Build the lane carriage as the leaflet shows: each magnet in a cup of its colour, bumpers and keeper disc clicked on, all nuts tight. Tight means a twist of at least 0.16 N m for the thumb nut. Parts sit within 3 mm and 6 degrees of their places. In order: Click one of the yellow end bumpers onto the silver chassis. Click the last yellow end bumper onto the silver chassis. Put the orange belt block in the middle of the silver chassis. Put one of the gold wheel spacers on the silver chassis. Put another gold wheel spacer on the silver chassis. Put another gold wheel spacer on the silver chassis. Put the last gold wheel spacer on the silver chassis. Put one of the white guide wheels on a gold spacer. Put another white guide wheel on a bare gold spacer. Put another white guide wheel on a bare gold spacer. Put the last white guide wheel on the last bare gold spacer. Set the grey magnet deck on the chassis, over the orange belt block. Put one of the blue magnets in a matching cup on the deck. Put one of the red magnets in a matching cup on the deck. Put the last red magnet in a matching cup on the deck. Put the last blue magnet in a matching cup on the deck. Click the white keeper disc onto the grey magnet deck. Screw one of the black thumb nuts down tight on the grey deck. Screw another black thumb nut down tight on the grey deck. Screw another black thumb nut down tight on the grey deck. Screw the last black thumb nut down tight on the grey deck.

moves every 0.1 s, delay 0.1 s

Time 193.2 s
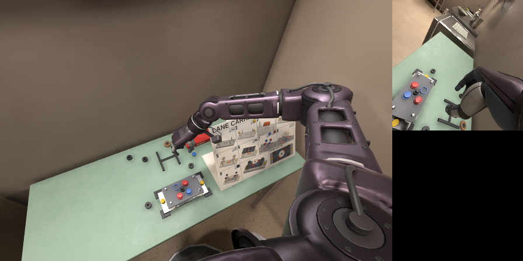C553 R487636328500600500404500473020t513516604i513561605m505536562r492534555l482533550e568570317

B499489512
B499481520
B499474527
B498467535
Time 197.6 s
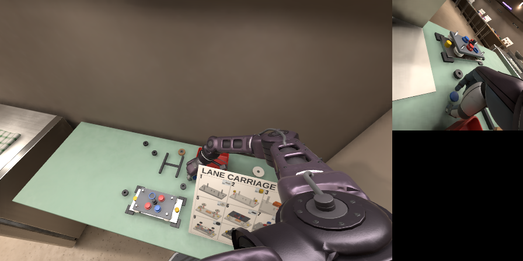C553 R498688328499600500411499455020t513516604i513561605m505536562r492534555l482533550e554600309

hold
hold
hold
R498499500
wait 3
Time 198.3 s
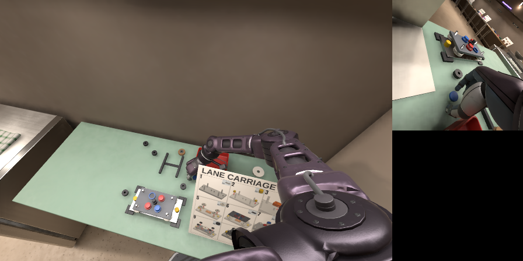C553 R497688328499600500411499455019t513517604i513561605m505536562r492534555l482533550e554600309

Rt500505500i500496500
R499499499500499500500
Ri500496500
Rt500504500i500496500
R500500499t500504500i500496500
Rt500504500i500496500
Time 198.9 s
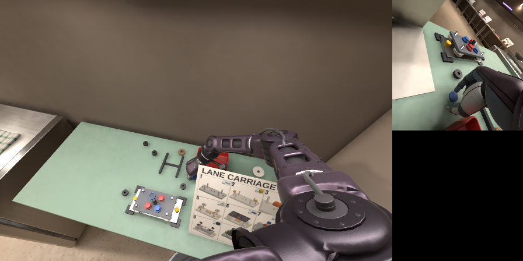C553 R497688328499600500411499454011t513522604i513556605m505536562r492534555l482533550e554600309

Rt500504500i500496500
Rt500502500i499500500
Rt500503499i500496499
R500497499t500508497i501491497m500500498r500500498l500501498
R499484499t501511496i502488496m500500497l500500498
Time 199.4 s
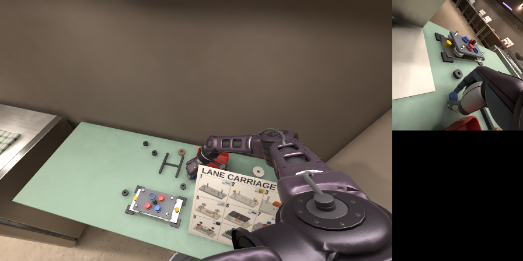C553 R497688328499600500411499454007t513525604i513554605m505536562r492534555l482533550e554600309

R498468500r500500497e515477510
R493455503t501511497m500500497l500500498
R486450507r500500498
R472461515m500500497r500500498l501501498
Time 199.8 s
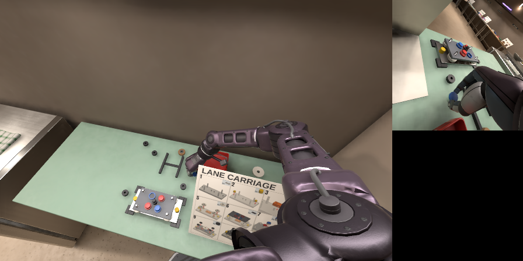C553 R495675329499600500411500454006t513526604i513553605m505536558r492534552l482533547e559590314

R458475523
R448489525m500500497r500500498l500500498
R445495520
R447499501m500500498r499500498l500500498e454503505
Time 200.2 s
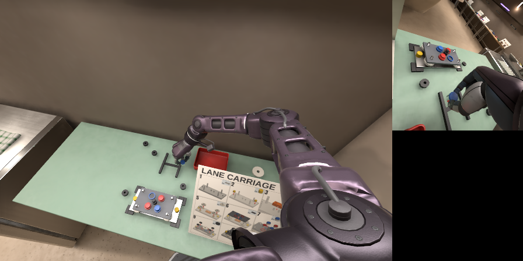C553 R479666338499600499411499454006t513526604i513553605m506536555r492534550l482534545e543590318

R451499480e467500503
R464499460501501500500e487498502
R475499448m500501499r500501499l500501499e498496502
R482500443
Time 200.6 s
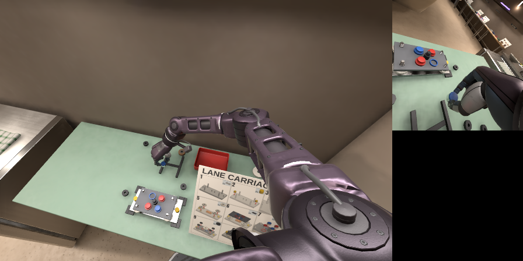C553 R462666328500600500411500455006t513526604i513553605m506537554r491534548l482534543e535590319

R483503443
R486510452
R490516465
R495520480r500501499l500501500
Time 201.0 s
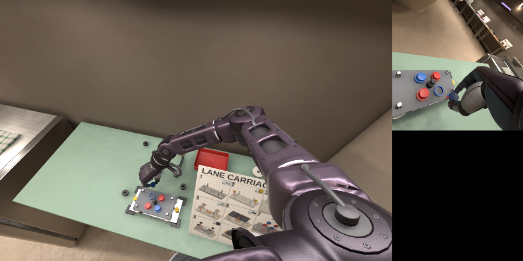C553 R456669308500600500411500455007t513526604i513553605m506537553r492534548l482535543e531591319

R498519492
R500512498
R500505499
hold
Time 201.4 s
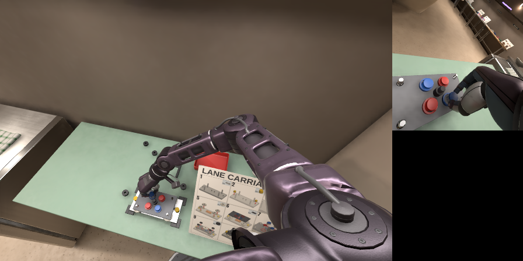C553 R455675305500600500411500455007t513526604i513553605m506537553r492535547l482535543e530594316

hold
hold
R499500499
R498500499
R498501498
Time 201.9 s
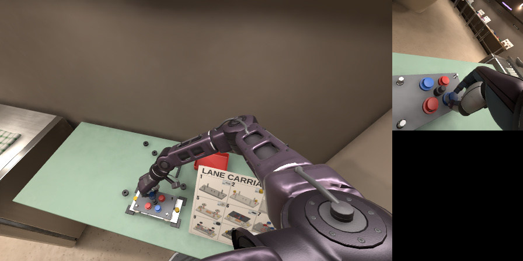C553 R455675305499600500411499455007t513526604i513553605m506537553r492535547l482535543e530595316

R498503498
R499504499
R499504499
R500504499
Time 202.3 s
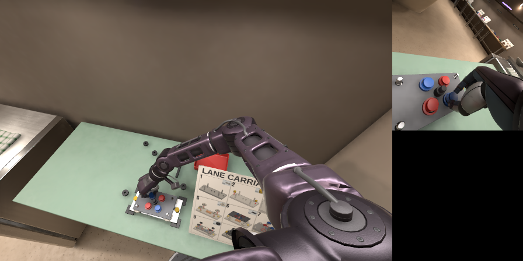C553 R455677305500600500411500455007t513526604i513553605m506537553r492535547l482535543e529596316

R500504499
R500503499
hold
hold
